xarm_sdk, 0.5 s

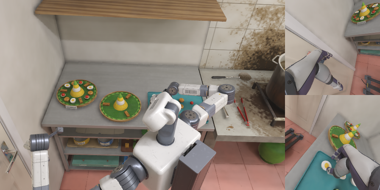R 403 -364 59, 0 0 -100, 75 67 0, 18, tips 15 24 124, 15 71 125, 6 43 74, -10 40 66, -21 40 59. L 491 386 245, 0 0 -100, -100 0 0, 96, tips 15 12 123, 21 -106 124, 4 -106 125, -13 -107 122, -28 -104 102. Base. Camera -299 550 1268, 49 -54 -68, -72 -70 4
right.set_servo_cartesian([402.9, -364.1, 58.6, 179.8, 0.0, 131.8])
right.set_gripper_position(162)
right.move_thumb(15.2, 23.5, 124.4)
right.move_index(14.7, 70.6, 125.0)
right.move_middle(6.4, 43.2, 73.7)
right.move_ring(-10.0, 40.2, 66.0)
right.move_little(-21.1, 39.5, 59.3)
left.set_servo_cartesian([491.4, 385.7, 245.1, 180.0, -0.1, -90.0])
left.set_gripper_position(850)
left.move_thumb(15.0, 12.0, 123.1)
left.move_index(21.1, -105.7, 124.2)
left.move_middle(4.0, -106.2, 125.3)
left.move_ring(-12.6, -106.9, 121.5)
left.move_little(-28.2, -104.4, 102.2)
base.move(0.0, 0.0, 0.0)

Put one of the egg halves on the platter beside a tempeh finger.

right.set_servo_cartesian([400.1, -367.7, 49.4, 180.4, 0.0, 133.4])
right.set_gripper_position(211)
right.move_thumb(15.2, 16.5, 124.4)
right.move_index(14.7, 76.6, 125.0)
right.move_middle(6.2, 43.4, 73.7)
right.move_ring(-10.0, 40.4, 66.1)
right.move_little(-21.6, 39.5, 58.7)
left.set_servo_cartesian([491.6, 385.8, 244.9, 180.0, 0.0, -90.0])
